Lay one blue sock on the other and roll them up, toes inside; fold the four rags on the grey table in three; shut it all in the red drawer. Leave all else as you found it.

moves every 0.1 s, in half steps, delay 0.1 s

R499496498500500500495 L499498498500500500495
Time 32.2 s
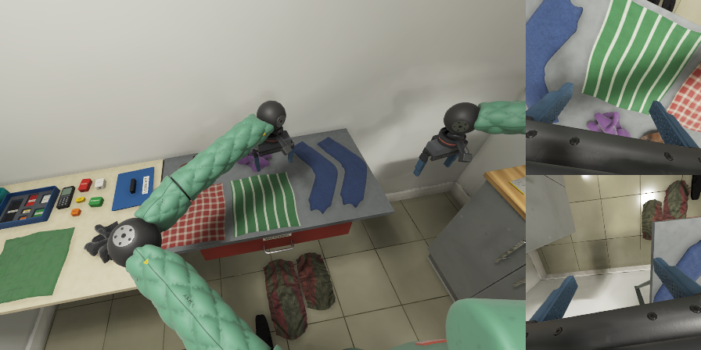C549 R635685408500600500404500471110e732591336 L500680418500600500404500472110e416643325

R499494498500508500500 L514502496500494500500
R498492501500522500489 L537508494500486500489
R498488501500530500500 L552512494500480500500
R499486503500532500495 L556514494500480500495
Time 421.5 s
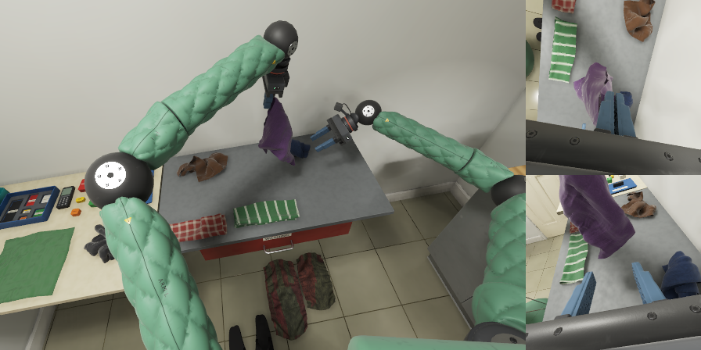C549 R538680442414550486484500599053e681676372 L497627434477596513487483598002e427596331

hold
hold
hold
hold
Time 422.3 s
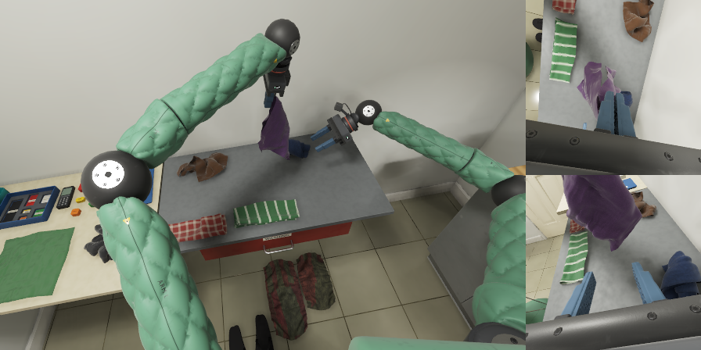C549 R538680442414550486484500599053e681676372 L497627433477596514488483598002e428593329

hold
hold
hold
hold
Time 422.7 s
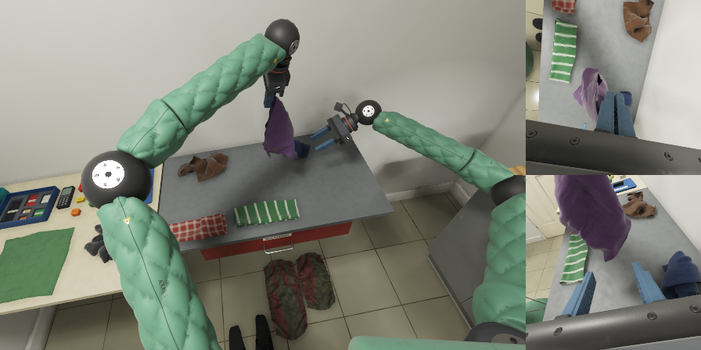C549 R538680442414550486484500599053e681676372 L497627433477596514488483598002e428593329

hold
hold
hold
hold
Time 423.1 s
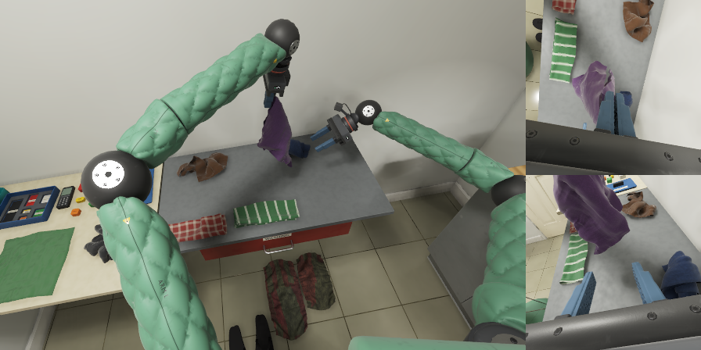C549 R538680442414550486484500599053e681676372 L497627433477596514488483598002e428593329

hold
hold
R499494498498500511500
R497490499496500522500
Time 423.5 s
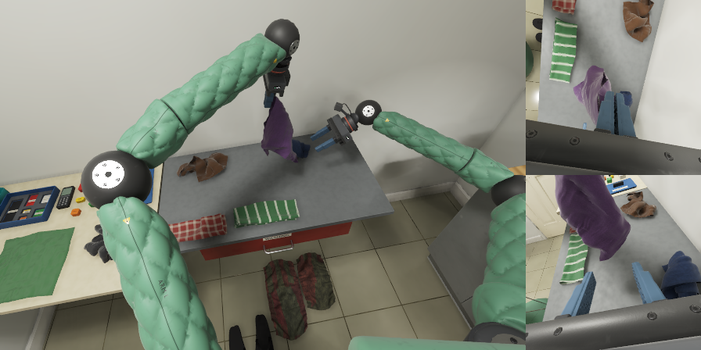C549 R538680442414549486484500599053e681676372 L497627433477596514488483598002e428593329

R498492501496500527500
R497490499496500527500
R497490499496500527500
R497488499496500527500
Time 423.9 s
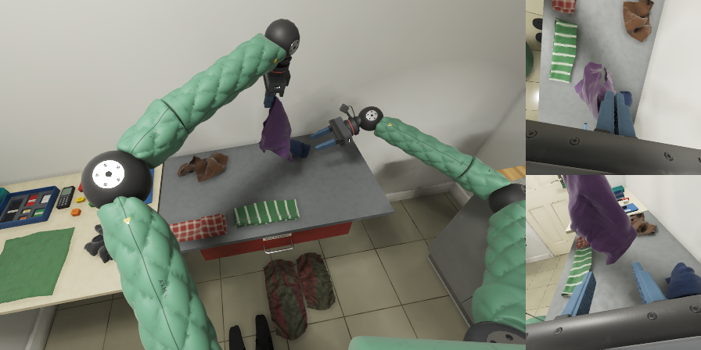C549 R538678443406531485484500599053e682684369 L497627433477596514488483598002e428593329

R497490499496500527500
R497490499496500527500
R498490501496500527500
R500490500496498527500
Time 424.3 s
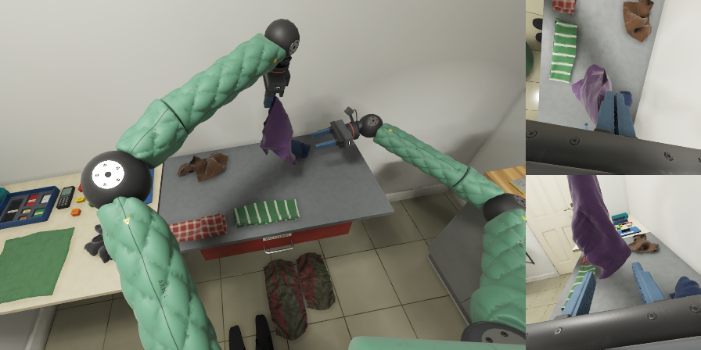C549 R538677443402511484484500599053e682694367 L497627433477596514488483598002e428593329

R499490498496498527500
R499490498495500525500e479548497
R499492498497500517500
hold
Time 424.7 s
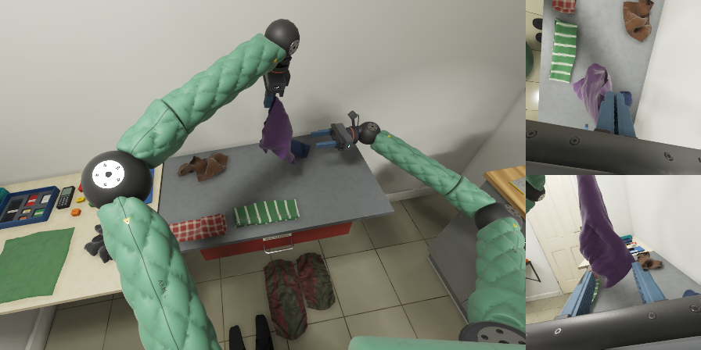C549 R538676444402493484483501599053e679704366 L497627433477596514488483598002e428593329

hold
R499496498
hold
hold
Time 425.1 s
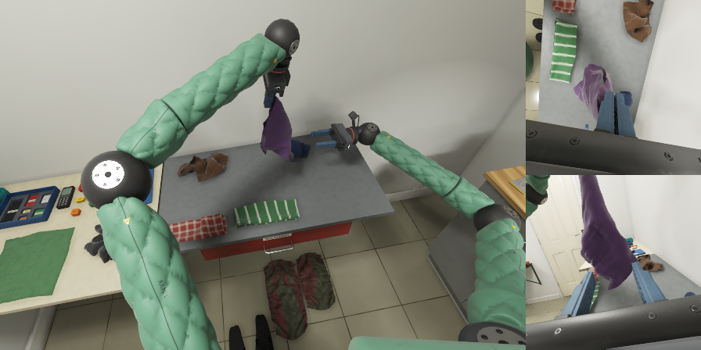C549 R538675444402491483483500599053e679705365 L497627433477596514488483598002e428593329

R498496497
hold
hold
R498496497
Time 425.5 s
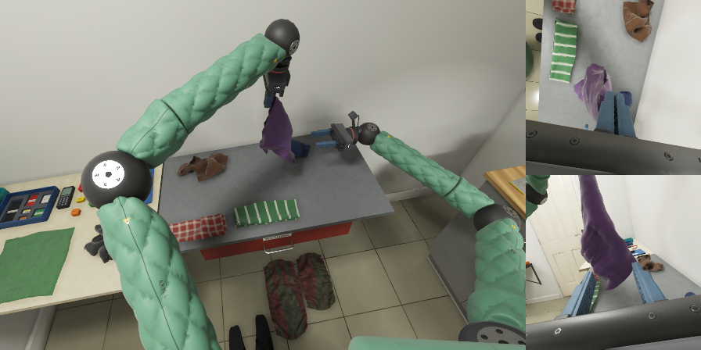C549 R538675444402491483483500599053e679705365 L497627433477596514488483598002e428593329

hold
hold
hold
hold
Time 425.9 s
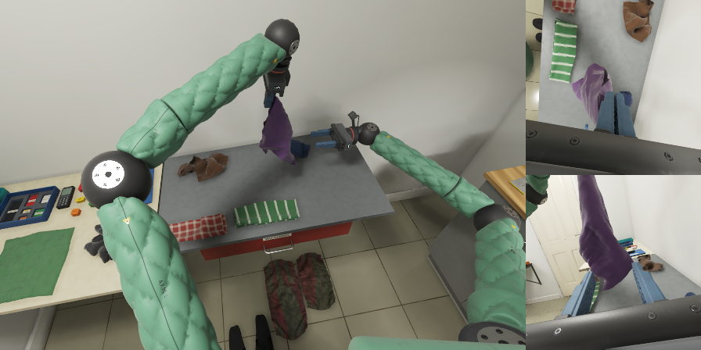C549 R538675444402491483483500599053e679705365 L497627433477596514488483598002e428593329

hold
hold
hold
hold
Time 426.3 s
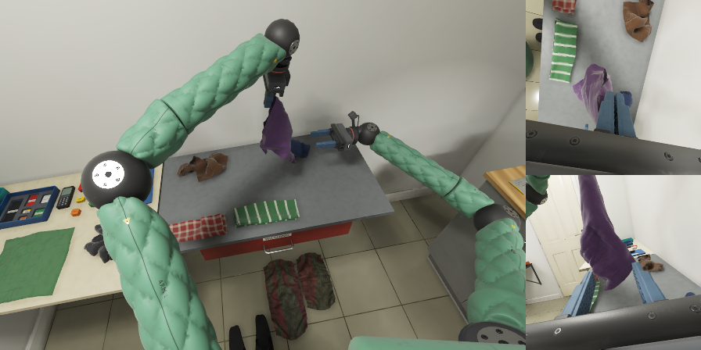C549 R538675444402491483483500599053e679705365 L497627433477596514488483598002e428593329

hold
hold
hold
L498486497
